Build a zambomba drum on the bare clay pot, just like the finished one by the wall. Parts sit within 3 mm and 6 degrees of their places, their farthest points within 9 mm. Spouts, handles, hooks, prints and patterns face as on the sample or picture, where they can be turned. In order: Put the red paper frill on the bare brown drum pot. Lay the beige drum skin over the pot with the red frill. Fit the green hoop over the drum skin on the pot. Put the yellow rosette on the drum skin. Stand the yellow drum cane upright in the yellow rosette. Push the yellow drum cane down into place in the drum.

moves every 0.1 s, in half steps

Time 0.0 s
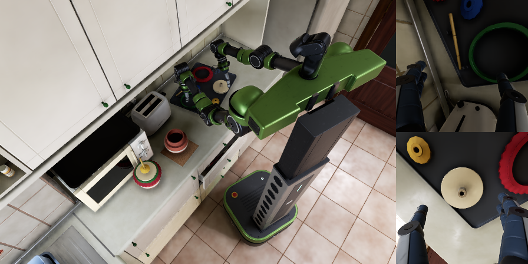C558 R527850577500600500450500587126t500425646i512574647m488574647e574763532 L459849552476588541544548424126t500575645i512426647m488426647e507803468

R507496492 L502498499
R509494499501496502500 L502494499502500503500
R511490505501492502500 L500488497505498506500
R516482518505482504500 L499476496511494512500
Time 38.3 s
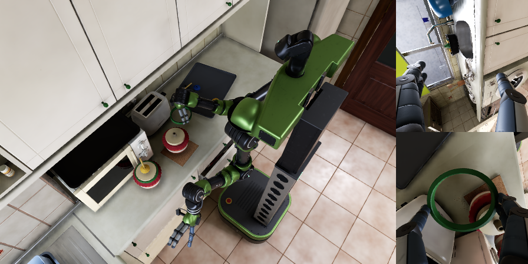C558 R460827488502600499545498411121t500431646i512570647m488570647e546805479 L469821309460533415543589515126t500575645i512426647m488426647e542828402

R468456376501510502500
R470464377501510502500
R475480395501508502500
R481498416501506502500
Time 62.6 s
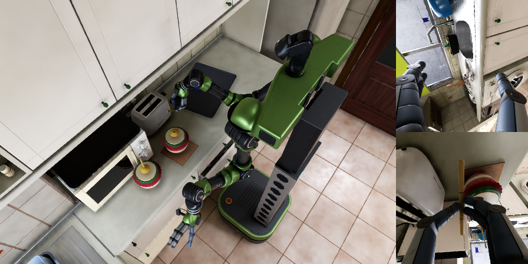C558 R456819494470587462577499436003t500489645i512511647m488509647e559814491 L469821309460533415543589515126t500575645i512426647m488426647e542828402

R471440388480496518500
R473442393480496518500
R478454411483498515500
R485472431487498512500
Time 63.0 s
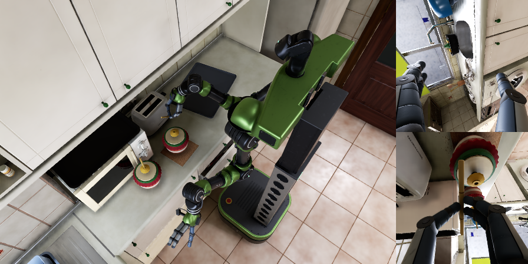C558 R449808473461578450578499438003t500489645i512511647m488509647e556813486 L469821309460533415543589515126t500575645i512426647m488426647e542828402

R493496458492498508500
R499514480
R502518493
R502512499
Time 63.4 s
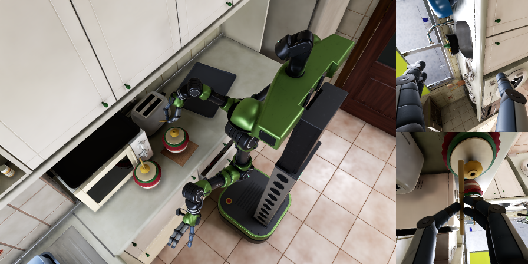C558 R448809467459575447579500439003t500489645i512511647m488509647e558814484 L469821309460533415543589515126t500575645i512426647m488426647e542828402

R502504499
hold
hold
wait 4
R505498503i500491496m500492497
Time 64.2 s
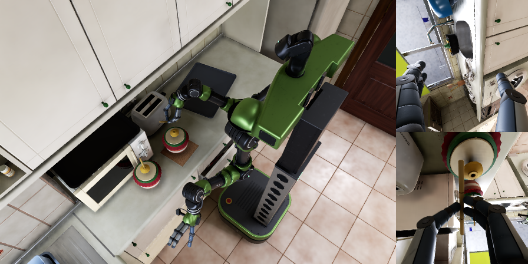C558 R448810467459574447579500439003t500489645i512511647m488509647e558814484 L469821309460533415543589515126t500575645i512426647m488426647e542828402

hold
hold
hold
R504498499495500504500
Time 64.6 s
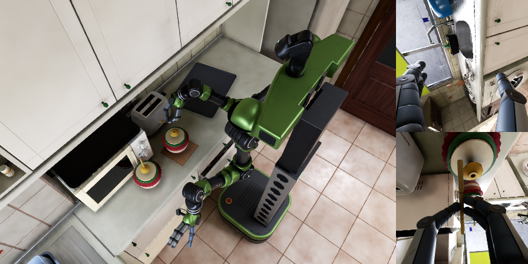C558 R448810467459574447579500439003t500489645i512510647m488509647e558814484 L469821309460533415543589515126t500575645i512426647m488426647e542828402

R506496498492500508500
R510494497485500514500
R513492494479498520500
R514490492472498526500
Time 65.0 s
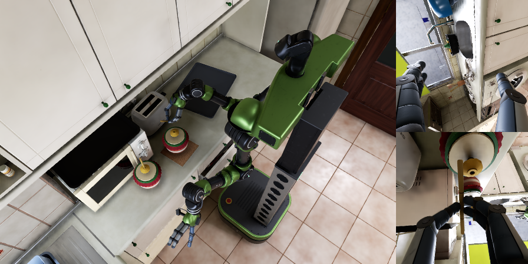C558 R449809466454567442579501439003t500489645i512510647m488509647e562816485 L469821309460533415543589515126t500575645i512426647m488426647e542828402

R516490491469498529500
R517492493467498530500
R517494493467498530500
R517496493467498530500
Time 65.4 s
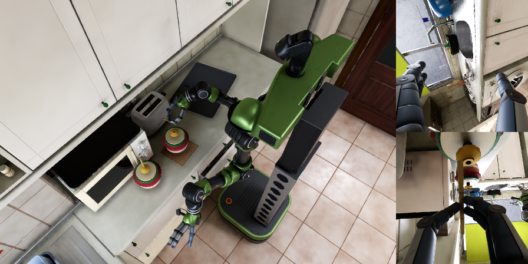C558 R451807465445546430580503440003t500489645i512510647m488509647e572821487 L469821309460533415543589515126t500575645i512426647m488426647e542828402

R515498494467498532500
R517502493467498532500
R517506493467498530500
R515506496470500527500
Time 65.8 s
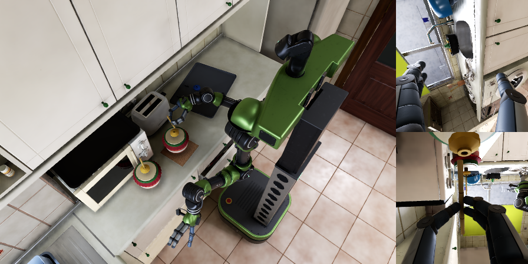C558 R453807463440520423580506440003t500489645i512510647m488509647e582824486 L469821309460533415543589515126t500575645i512426647m488426647e542828402

R512506497475500523500
R510510497482500517500
R506516498
R504522499495500505500
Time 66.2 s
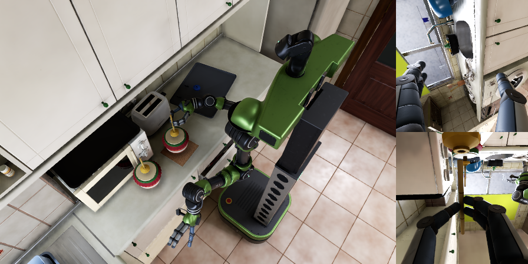C558 R454808462439504421579507439003t500489645i512510647m488509647e586825486 L469821309460533415543589515126t500575645i512426647m488426647e542828402

R504524499
R504526499498500501500
R504528499
R504526499
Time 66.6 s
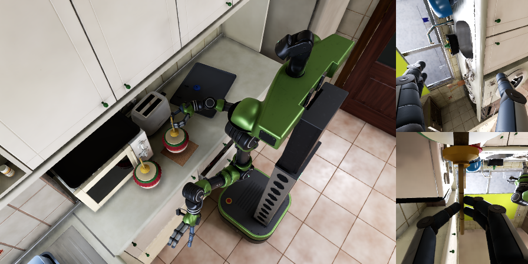C558 R454813462439502421579507439003t500489645i512510647m488509647e587826486 L469821309460533415543589515126t500575645i512426647m488426647e542828402

R504524499
R502518499
hold
hold
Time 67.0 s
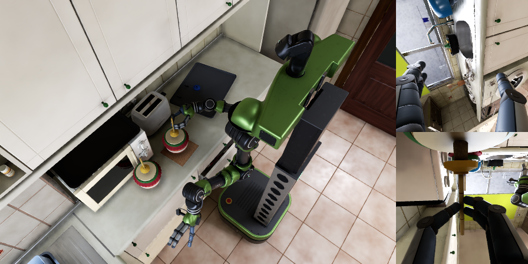C558 R454816462439502421579507439000t500492644i512508646m488507646e588826486 L469821309460533415543589515126t500575645i512426647m488426647e542828402

Ri500495498m500493497
Rt500503499m500496499
R504498499t500503499i500498500
Rt500504498i500497499m500495498
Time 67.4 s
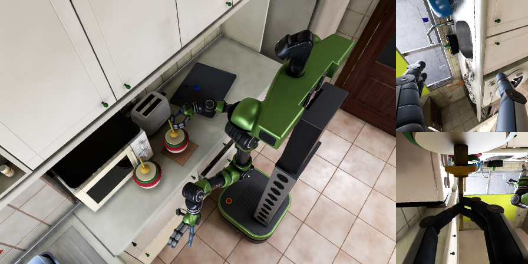C558 R454816462439502421579507439000t500496643i512505645m488504645e588826486 L469821309460533415543589515126t500575645i512426647m488426647e542828402

Rt500505498i500496499
Rm500495498
Rt500502499i500499500m500497499
Rt500495501i500505501m500505500
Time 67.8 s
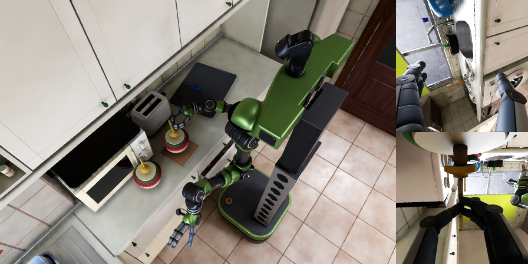C558 R454816462439502421579507439000t500496643i512505645m488504645e588826486 L469821309460533415543589515126t500575645i512426647m488426647e542828402

Rt500488502i500511501m500512501
Rt500487502i500512501m500513501
hold
Ri500504501
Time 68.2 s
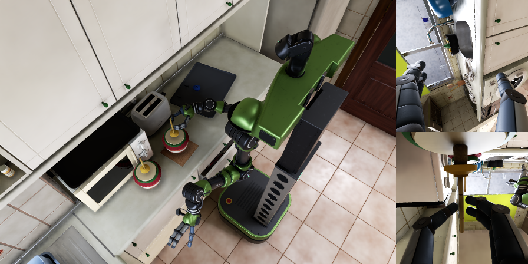C558 R454816462439502421579507439015t500483645i512516646m488515646e588826486 L469821309460533415543589515126t500575645i512426647m488426647e542828402

hold
hold
hold
R502484501
R502466501
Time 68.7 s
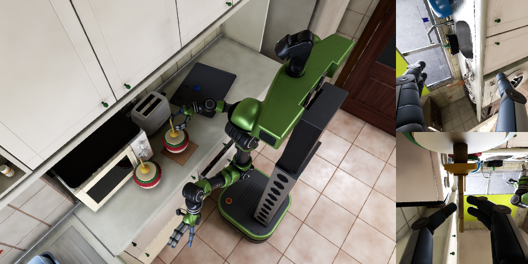C558 R454815462439503421579507439018t500482645i512517647m488517646e588826486 L469821309460533415543589515126t500575645i512426647m488426647e542828402

R502438501
R504414499
R504398499
R504392499
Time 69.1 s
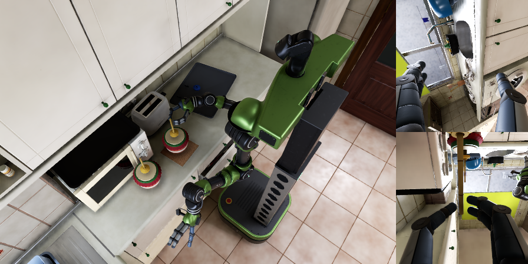C558 R454801462439503421579507439018t500482645i512517647m488517646e585825486 L469821309460533415543589515126t500575645i512426647m488426647e542828402

R499408502
R491428505
R481462507
R475484509
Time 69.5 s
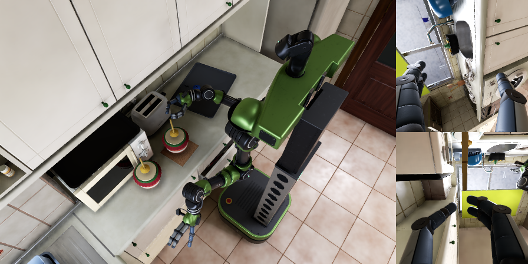C558 R452790463439503421579507439018t500482645i512517647m488517646e579824487 L469821309460533415543589515126t500575645i512426647m488426647e542828402

R481504507
R491514505
R501520502
R504522501
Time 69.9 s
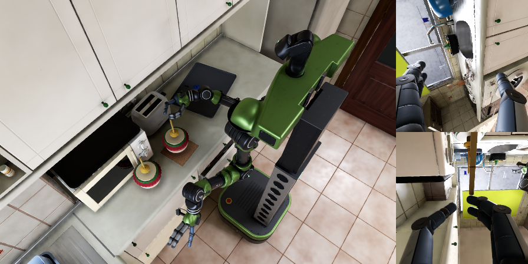C558 R449792464439502421579507439018t500482645i512517647m488517646e578823487 L469821309460533415543589515126t500575645i512426647m488426647e542828402

R504524501
R504528501
R504532501
R502534501
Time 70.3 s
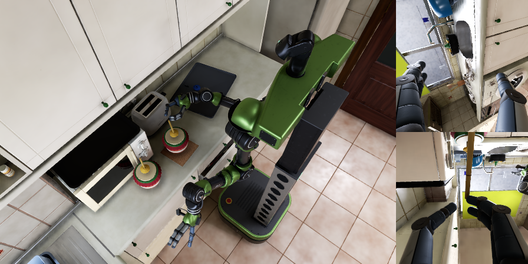C558 R450796464439502421579507439018t500482645i512517647m488517646e579823487 L469821309460533415543589515126t500575645i512426647m488426647e542828402

R502524501
R504516501
R506512500
hold
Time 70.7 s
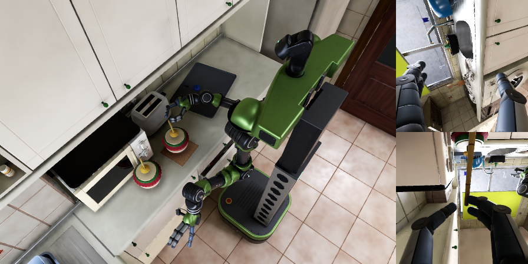C558 R450800464439502421579507439018t500482645i512517647m488517646e580824487 L469821309460533415543589515126t500575645i512426647m488426647e542828402

hold
hold
R512498505
R519494509
R522480513
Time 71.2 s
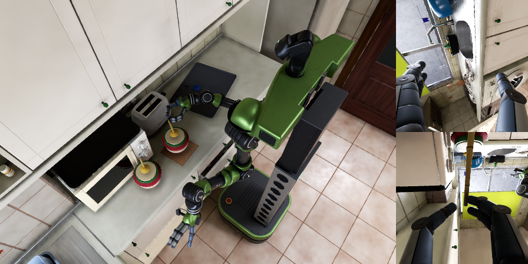C558 R451800465439503421579507439018t500482645i512517647m488517646e582824487 L468821309460533415543589515126t500575645i512426647m488426647e542828402

R520466511
R511458509
R506462507
R502472506
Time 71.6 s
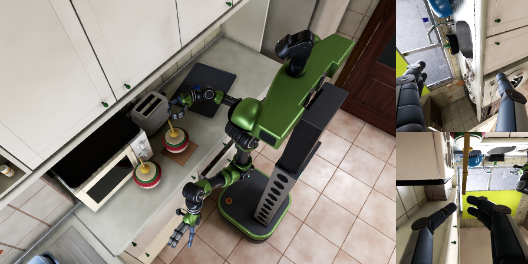C558 R453794466439503421579507439018t500482645i512517647m488517646e581824487 L469821309460533415543589515126t500575645i512426647m488426647e542828402

R503484503
hold
hold
R504498499
hold
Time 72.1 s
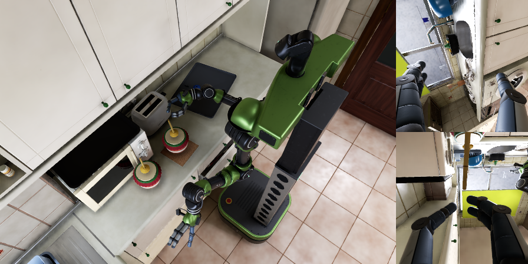C558 R453792467439502421579507439018t500482645i512517647m488517646e581824488 L469821309460533415543589515126t500575645i512426647m488426647e542828402

hold
hold
R492496494
R480496489
R466494482
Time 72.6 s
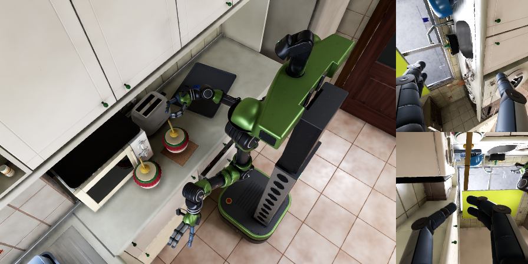C558 R451792465439503421579507439018t500482645i512517647m488517646e579823488 L469821309460533415543589515126t500575645i512426647m488426647e542828402

R461494480
R470502483
R487510491
R499514498
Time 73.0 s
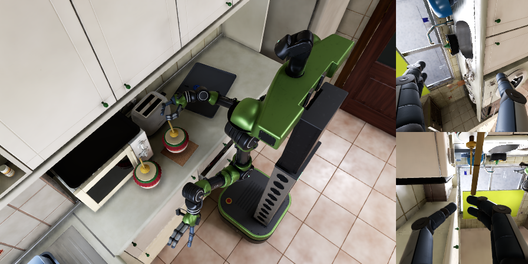C558 R445793463439503421579507439018t500482645i512517647m488517646e574822487 L468821309460533415543589515126t500575645i512426647m488426647e542828402

R507512502
R511508503
R514508505
R516508504
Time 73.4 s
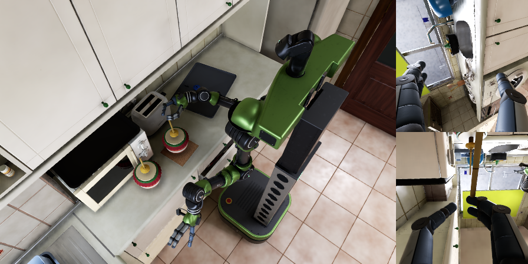C558 R447793463439502421579507439018t500482645i512516647m488517646e576822487 L469821309460533415543589515126t500575645i512426647m488426647e542828402

R516508504
R514508505
R511508503i500502500
R509508502
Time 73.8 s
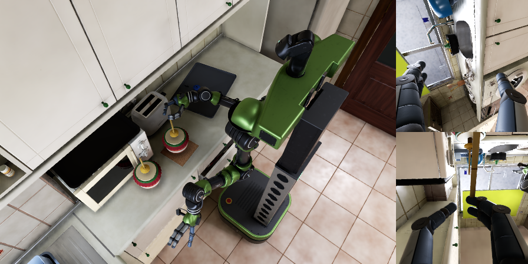C558 R448794464439502421579507439018t500482645i512516646m488517646e577823487 L469821309460533415543589515126t500575645i512426647m488426647e542828402

hold
R506508500
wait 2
Ri500502500
Ri500503501
hold
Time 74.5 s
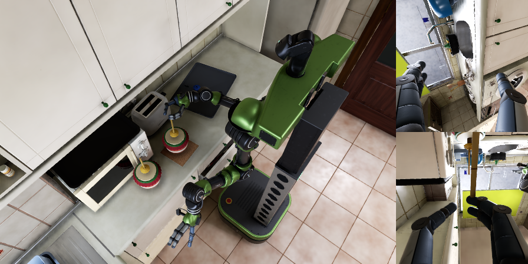C558 R449794464439502421579507439018t500482645i512517646m488517646e578823487 L469821309460533415543589515126t500575645i512426647m488426647e542828402

R504512499
R506516498
R505520496
R505524496
